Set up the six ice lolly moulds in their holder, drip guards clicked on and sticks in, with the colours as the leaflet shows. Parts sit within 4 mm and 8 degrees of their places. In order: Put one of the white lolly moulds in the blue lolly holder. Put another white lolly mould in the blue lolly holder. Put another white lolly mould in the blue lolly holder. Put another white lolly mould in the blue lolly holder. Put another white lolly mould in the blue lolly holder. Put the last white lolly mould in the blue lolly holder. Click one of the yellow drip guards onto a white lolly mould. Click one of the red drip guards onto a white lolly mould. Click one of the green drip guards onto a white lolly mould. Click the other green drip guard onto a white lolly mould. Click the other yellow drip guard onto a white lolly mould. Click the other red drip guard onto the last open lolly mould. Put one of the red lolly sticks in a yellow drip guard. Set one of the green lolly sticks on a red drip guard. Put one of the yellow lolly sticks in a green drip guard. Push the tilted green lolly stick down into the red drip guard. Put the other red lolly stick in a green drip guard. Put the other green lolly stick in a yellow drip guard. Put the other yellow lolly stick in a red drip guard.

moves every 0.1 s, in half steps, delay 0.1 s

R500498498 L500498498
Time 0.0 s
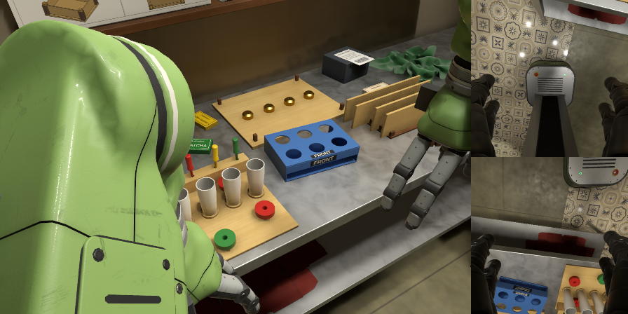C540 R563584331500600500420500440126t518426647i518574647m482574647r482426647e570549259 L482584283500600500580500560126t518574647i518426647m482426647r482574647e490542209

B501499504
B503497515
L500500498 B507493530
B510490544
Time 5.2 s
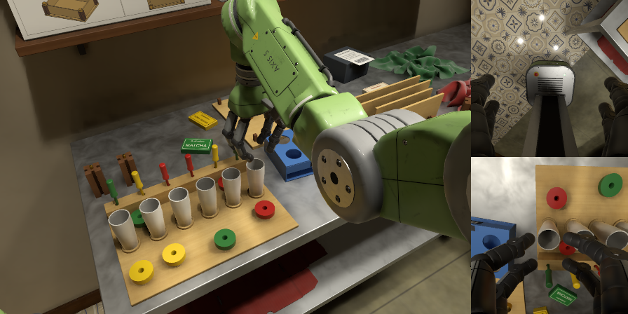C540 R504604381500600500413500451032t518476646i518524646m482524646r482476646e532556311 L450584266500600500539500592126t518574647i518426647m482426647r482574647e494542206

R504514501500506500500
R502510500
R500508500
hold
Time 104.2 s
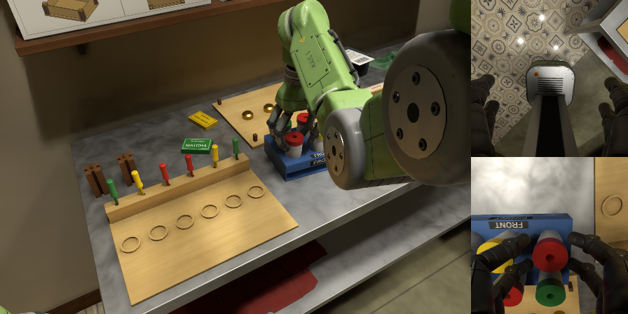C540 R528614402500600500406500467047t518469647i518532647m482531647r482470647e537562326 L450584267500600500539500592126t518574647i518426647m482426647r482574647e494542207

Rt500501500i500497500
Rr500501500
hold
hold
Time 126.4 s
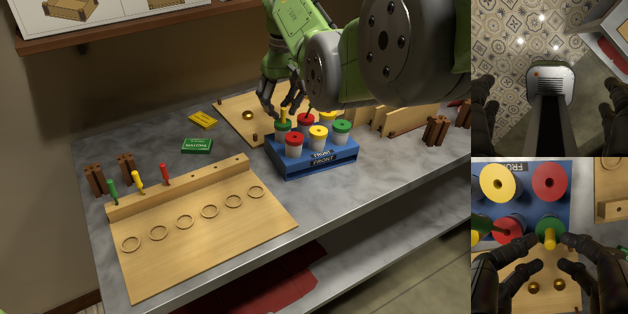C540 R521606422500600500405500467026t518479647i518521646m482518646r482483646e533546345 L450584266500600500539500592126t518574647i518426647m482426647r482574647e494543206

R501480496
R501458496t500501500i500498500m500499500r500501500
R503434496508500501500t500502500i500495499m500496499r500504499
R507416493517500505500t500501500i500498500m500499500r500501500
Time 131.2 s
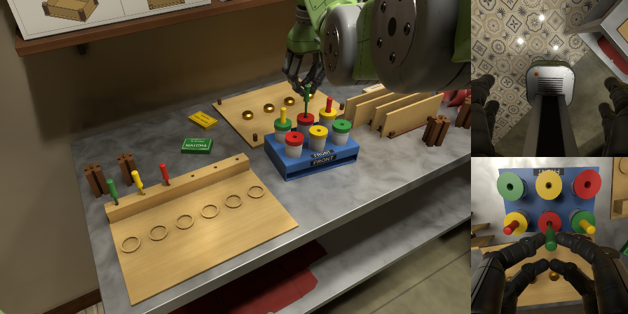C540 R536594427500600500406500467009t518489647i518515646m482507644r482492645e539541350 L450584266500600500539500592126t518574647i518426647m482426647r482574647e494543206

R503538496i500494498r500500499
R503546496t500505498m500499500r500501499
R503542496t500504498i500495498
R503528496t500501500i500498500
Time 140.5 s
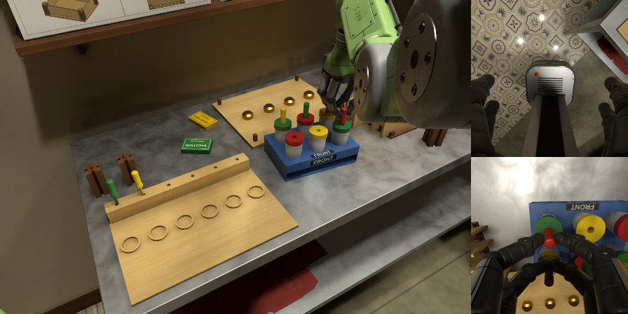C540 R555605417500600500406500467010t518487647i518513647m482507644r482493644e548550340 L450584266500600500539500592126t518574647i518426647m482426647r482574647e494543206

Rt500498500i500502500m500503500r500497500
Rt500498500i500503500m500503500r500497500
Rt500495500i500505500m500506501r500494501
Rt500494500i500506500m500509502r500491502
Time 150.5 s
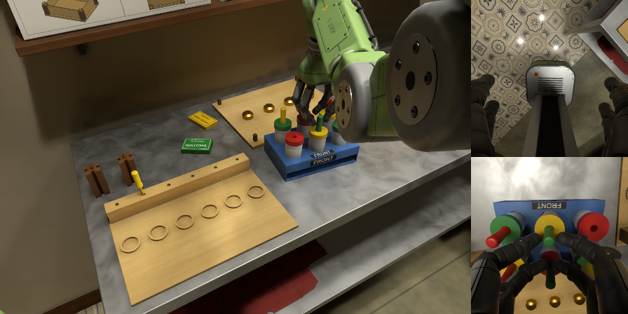C540 R541606413500600500405500467019t518482647i518517647m482513645r482487645e541553336 L450584266500600500539500592126t518574647i518426647m482426647r482574647e494543206

Rt500498500m500506501r500494501
R500482498r500496501
R500456498m500502500
R479444491
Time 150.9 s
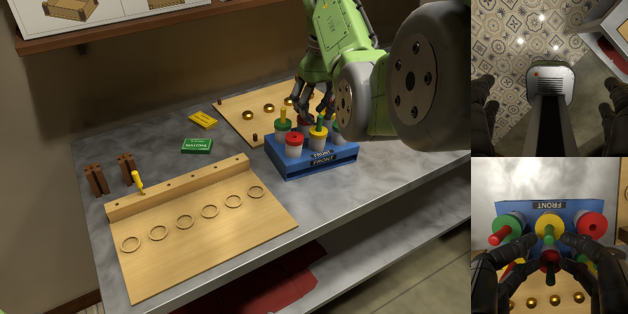C540 R540603413500600500405500467026t518479647i518521647m482520646r482480646e541553336 L450584266500600500539500592126t518574647i518426647m482426647r482574647e494543206

R445450477500498500500i500499500m500500501r500501500
R416466468498496500500t500502499i500496499m500497499r500504499
R402480464498496500500t500506498i500491497m500491497r500509497
R399490463500496500500t500502500i500497499m500497499r500502499
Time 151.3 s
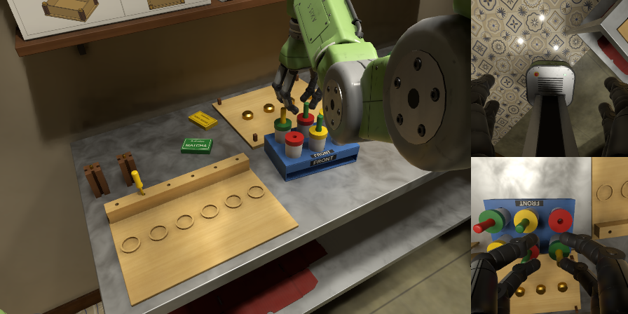C540 R528594408500600500406501466023t518480646i518519646m482520646r482481646e537551334 L450584266500600500539500592126t518574647i518426647m482426647r482574647e494543206

R399494463500496502500t500499501i500503501m500502501r500497501
R399494463500496502500
R399496463498496502500
R399498463498496502500
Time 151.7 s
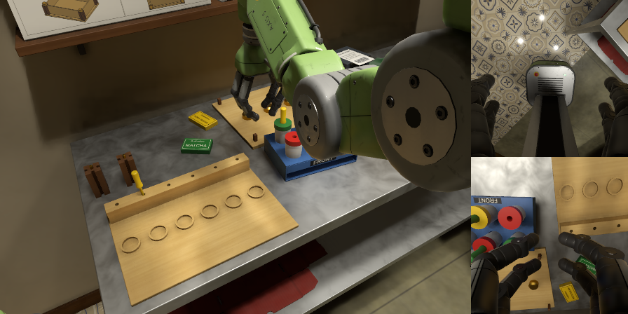C540 R505594401501600501407501463023t518480646i518519646m482519646r482481646e529552331 L450584266500600500539500592126t518574647i518426647m482426647r482574647e494543206

R399496463500494500500
R399498461
R399500463500496502500
R399502463500496502500
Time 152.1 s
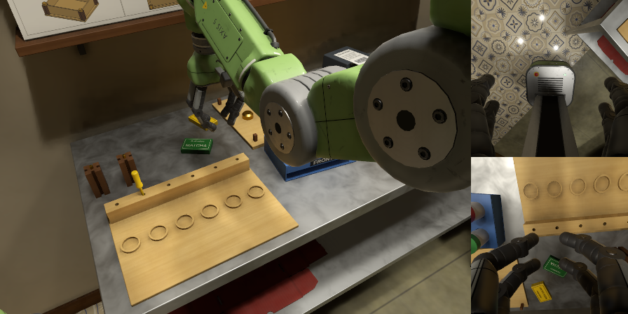C540 R483594394501600500408501460024t518480647i518520647m482520646r482480646e519552329 L450584266500600500539500592126t518574647i518426647m482426647r482574647e494543206

R399502463500496502500
R401504464500496502500
R401508464500494502500
R402514464
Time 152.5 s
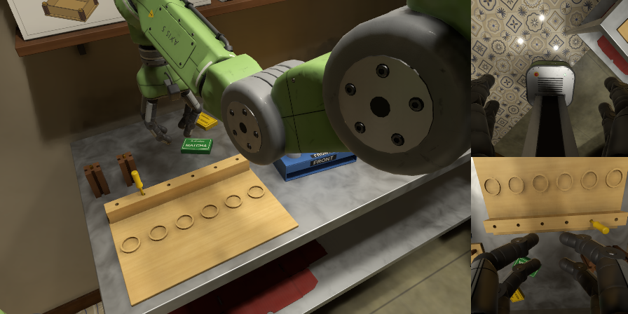C540 R461595387501600500410501457024t518480647i518520647m482520646r482480646e509550328 L450584266500600500539500592126t518574647i518426647m482426647r482574647e494543206

R404524464502496502500
R422532469
R449538480
R476530488
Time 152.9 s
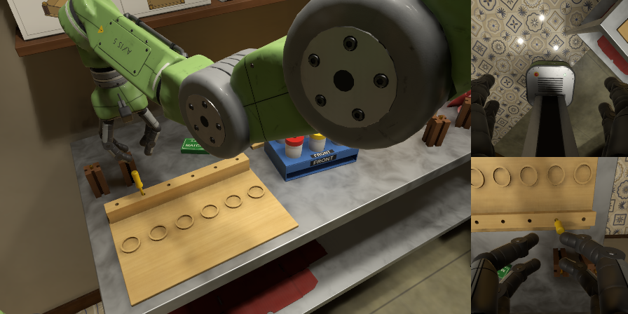C540 R442601380501600500411501455024t518480647i518520647m482520646r482480646e498546327 L450584266500600500539500592126t518574647i518426647m482426647r482574647e494543206

R493512495
hold
hold
hold
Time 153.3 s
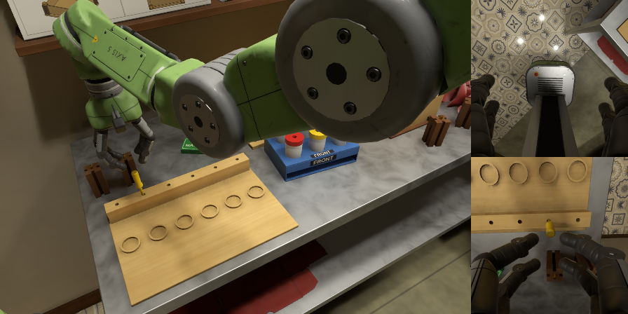C540 R440604380500600500411500455024t518480647i518520647m482520646r482480646e496545327 L450584266500600500539500592126t518574647i518426647m482426647r482574647e494543206

hold
R498520500
R498538500
R498540500
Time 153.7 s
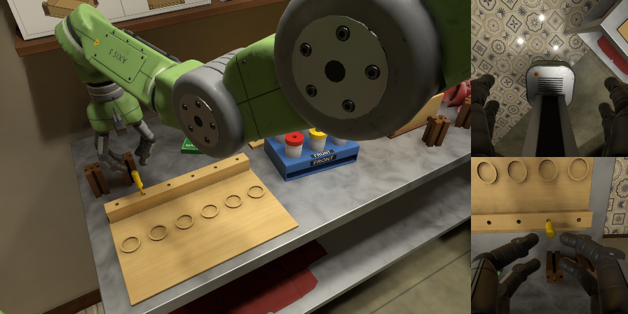C540 R440607380500600500411500455024t518480647i518520647m482520646r482480646e496545327 L450584266500600500539500592126t518574647i518426647m482426647r482574647e494543206

R500532498t500503500i500497500m500498500r500502500
R500520498t500505500i500495500m500495500r500505500
R503508496t500505500i500495500
R503500496t500505500i500495500m500495500r500505500
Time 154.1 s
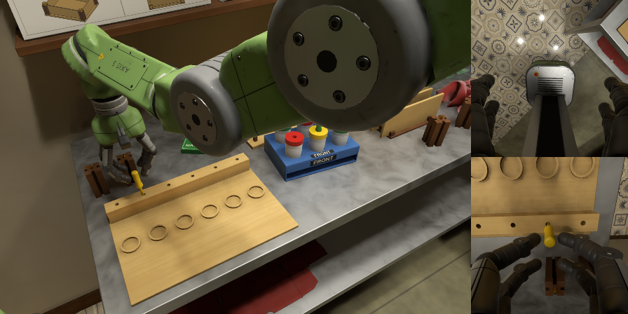C540 R439614380500600500411500455017t518484647i518517647m482517647r482483646e496545328 L450584266500600500539500592126t518574647i518426647m482426647r482574647e494543206

R503500496t500505500i500495500m500495500r500505500
Rt500502499i500496499m500496499r500504499
R502494498t500510496i500484493m500486494r500514494
R502470498t500516492i500474487m500477488r500523488
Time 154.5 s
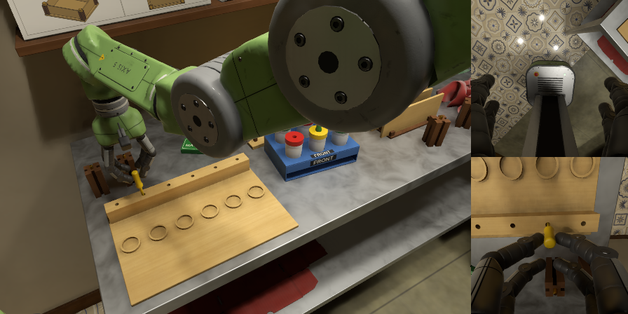C540 R439614380500600500411500455011t518487647i518514647m482511646r482488646e496546328 L450584266500600500539500592126t518574647i518426647m482426647r482574647e494543206

R502442498t500517492i500476488r500519490
R510414500i500477489m500485492r500515492
R526400504500502500500t500515493i500479490m500486493r500514493
R553410513500504500500m500487494r500513494
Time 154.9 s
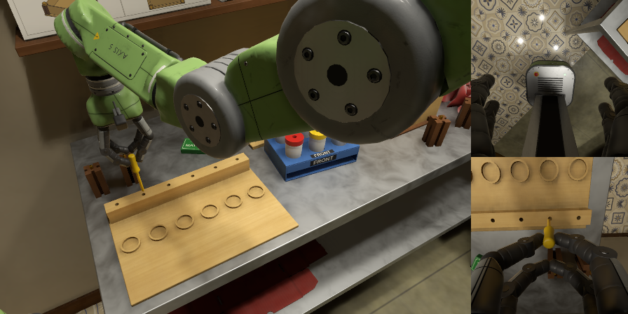C540 R441600381500600501411500455008t518488646i518512646m482505643r482494643e497546327 L450584266500600500539500592126t518574647i518426647m482426647r482574647e494543206

R579430523498506498500t500514494i500480491m500488494r500512494
R596452530498506498500i500481491
R604466533498504498500
R608478534498504498500t500513494i500482492m500489495r500511495
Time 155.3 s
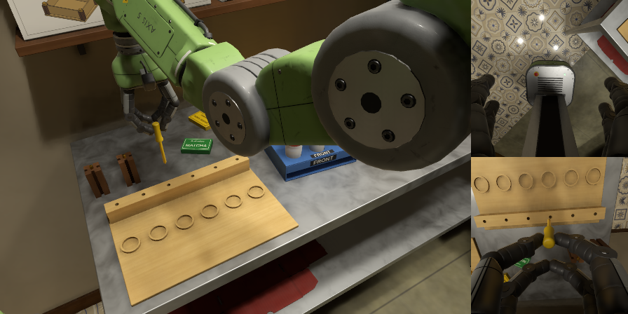C540 R458587386499600501409500458008t518488646i518512646m482505643r482494643e504546328 L450584266500600500539500592126t518574647i518426647m482426647r482574647e494543206

R608486534498504498500
R608492534498506498500
R610494534
R612498534500504498500
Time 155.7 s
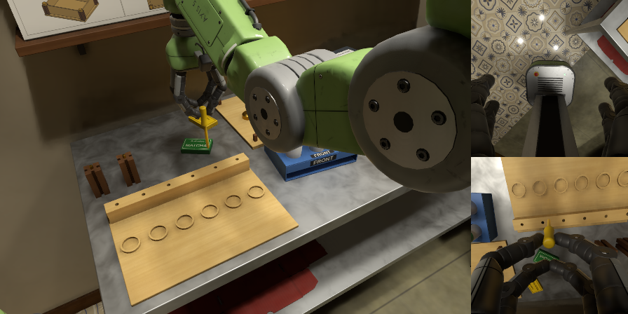C540 R480585393499600500408499462008t518488646i518512646m482505644r482494643e515547330 L450584266500600500539500592126t518574647i518426647m482426647r482574647e494543206

R610500532500504498500
R608500532500506498500t500512495i500483493m500490496r500510496
R608500534500506498500t500510496i500486494m500493497r500507497
R608504534500504498500t500507498i500491497m500498499r500502499
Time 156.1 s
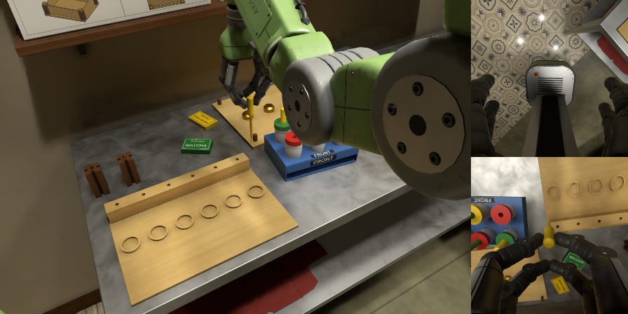C540 R504585401500600500406500465008t518488646i518512646m482506644r482494644e525548331 L450584266500600500539500592126t518574647i518426647m482426647r482574647e494543206

R602506531500504500500t500508497i500489496m500496498r500504498
R583512524t500506498i500493498m500499500r500501500
R556516515502502498500
R530512505i500492497
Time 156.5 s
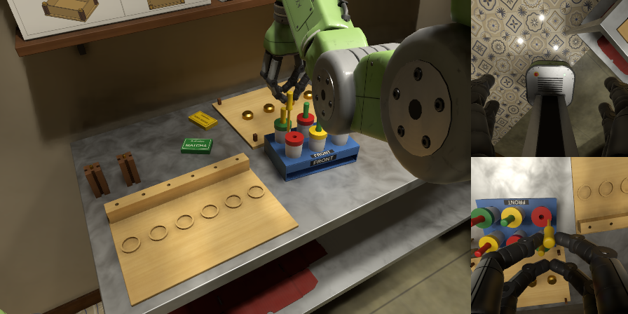C540 R524587407499600499406499467009t518487647i518513647m482506644r482493644e534548335 L450584266500600500539500592126t518574647i518426647m482426647r482574647e494543206

Rm500498499r500502499
Re501468494
Ri500492497m500499499r500501499
R500498498t500505498
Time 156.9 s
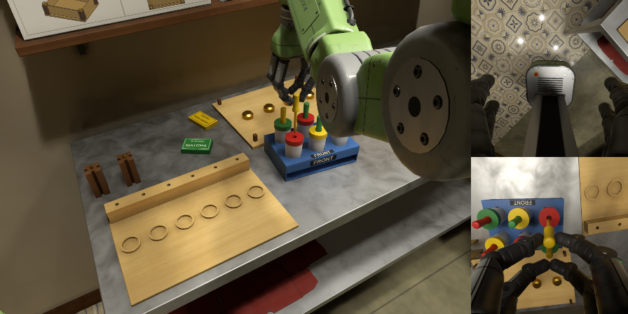C540 R526588408500600500405500467009t518487647i518513647m482507644r482493644e535549335 L450584266500600500539500592126t518574647i518426647m482426647r482574647e494543206

R501504496i500493497
R499510496
R499514496
R501514496t500506497i500491496m500498499r500502499
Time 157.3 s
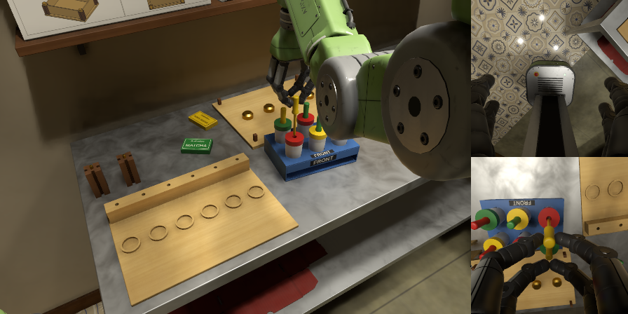C540 R525590408500600500405500467010t518487647i518513647m482507644r482493644e535550334 L450584266500600500539500592126t518574647i518426647m482426647r482574647e494543206

R503508496r500503499
R501502496t500507497i500491497m500497499
Rt500508497i500490496m500496498r500504498
Rt500507498i500491497m500498499r500502499
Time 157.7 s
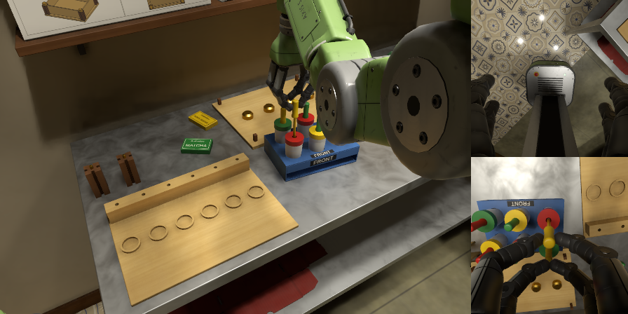C540 R525592407500600500405500467009t518487646i518513646m482507644r482493644e535551334 L450584266500600500539500592126t518574647i518426647m482426647r482574647e494543206

R502502498t500506498
R502524498
R503546496i500491497
R503554496
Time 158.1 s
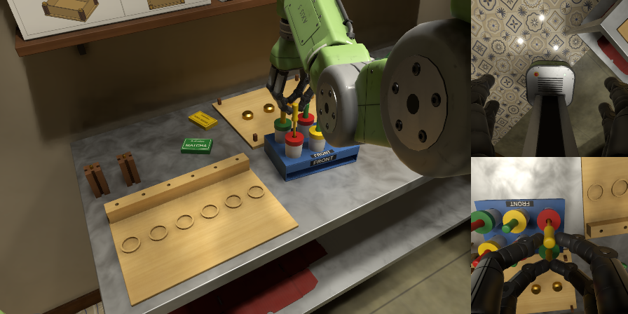C540 R525596407500600500406500467009t518488647i518513647m482507644r482493644e535552333 L450584266500600500539500592126t518574647i518426647m482426647r482574647e494543206

R503550496t500505498i500492497
R503534496t500502499i500497499m500499500r500501500
R501516496t500499500i500501500m500501500r500499500
R500504498t500499500m500502500r500498500
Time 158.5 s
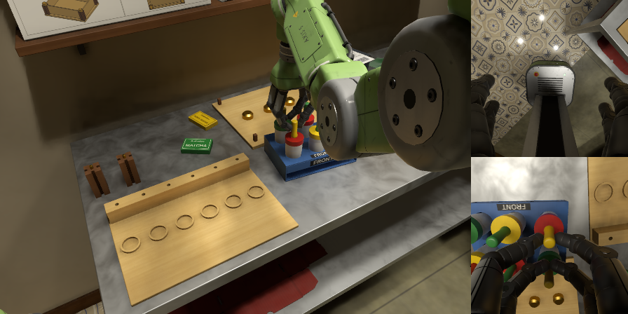C540 R526605407500600500405500467010t518487647i518514647m482507644r482493644e536555332 L450584266500600500539500592126t518574647i518426647m482426647r482574647e494543206

Rt500498500i500502500m500502500r500498500
Rt500498500i500503500m500503500r500497500
Rt500494500i500506500m500507501r500493501
Rt500494500i500506500m500510502r500490502
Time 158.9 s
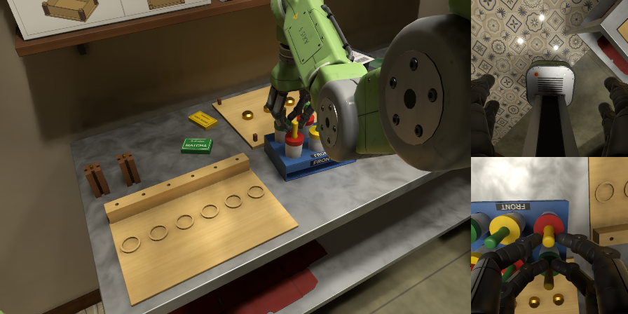C540 R526606407500600500406500467016t518484647i518516647m482510644r482490644e536555332 L450584266500600500539500592126t518574647i518426647m482426647r482574647e494543206

Rt500495500m500509502r500491502
Rm500507502r500493502
R503496496t500501500i500499500m500503501r500498501
R503482496r500499500
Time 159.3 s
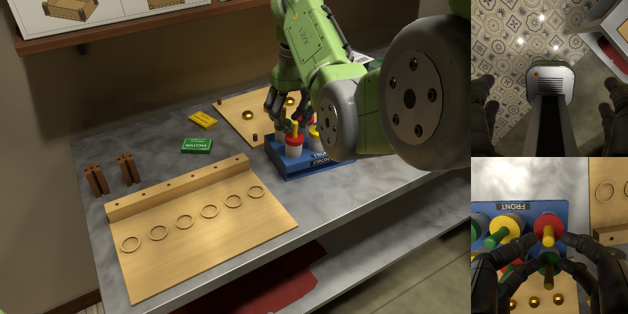C540 R526606407500600500405500467026t518479647i518521647m482520647r482480646e536556332 L450584266500600500539500592126t518574647i518426647m482426647r482574647e494543206

R501462496t500498500i500502500m500503500r500497500
R500440498t500492500i500508500m500508500r500492500
R500424498t500487500i500513500m500514500r500486500
R502416498t500484500i500517500m500517500r500483500
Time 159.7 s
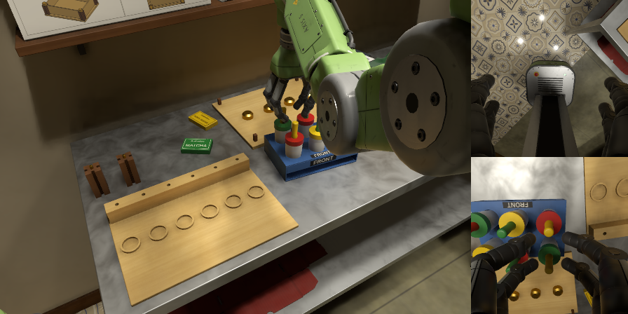C540 R526597407500600501405500467034t518475647i518525647m482525647r482475647e536554332 L450584266500600500539500592126t518574647i518426647m482426647r482574647e494543206

R506414499t500485500i500516500m500516500r500484500
R517418507
R530422515
R545434521
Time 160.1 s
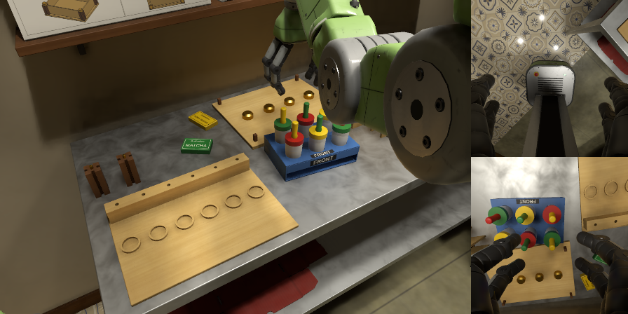C540 R528579409500600501406500467067t518458647i518542647m482542647r482459647e536545336 L450584266500600500539500592126t518574647i518426647m482426647r482574647e494543206

R554448527
R549464524
R538474518
R523486508
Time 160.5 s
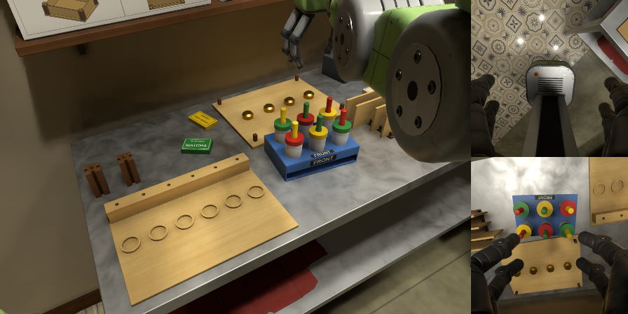C540 R538570414500600500405500467069t518457647i518543647m482543647r482457647e540535342 L450584266500600500539500592126t518574647i518426647m482426647r482574647e494543206

R508494501500500500500
R501498496
hold
hold
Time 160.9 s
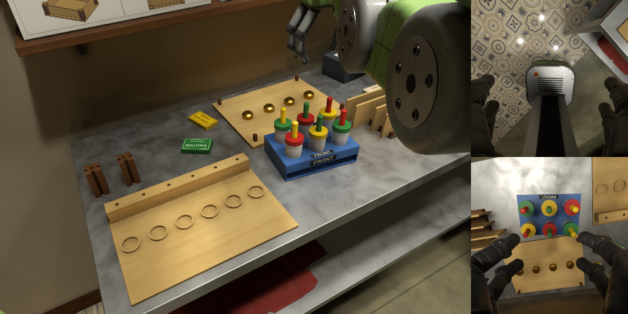C540 R540569415500600500405500467069t518457647i518543647m482543647r482457647e541533343 L450584266500600500539500592126t518574647i518426647m482426647r482574647e494543206

hold
hold
hold
hold
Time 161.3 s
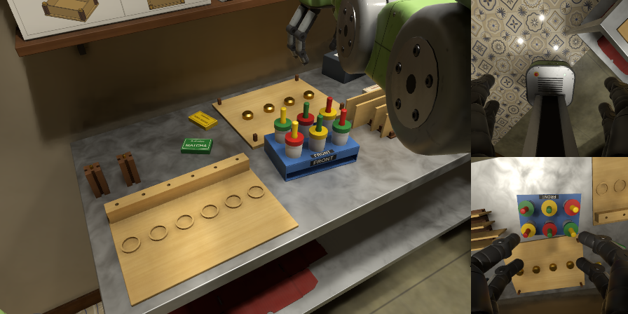C540 R540569415500600500405500467069t518457647i518543647m482543647r482457647e541533343 L450584266500600500539500592126t518574647i518426647m482426647r482574647e494543206

hold
hold
hold
hold
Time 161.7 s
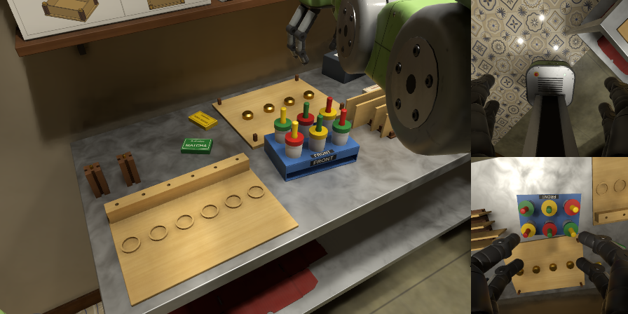C540 R540569415500600500405500467069t518457647i518543647m482543647r482457647e541533343 L450584266500600500539500592126t518574647i518426647m482426647r482574647e494543206

done
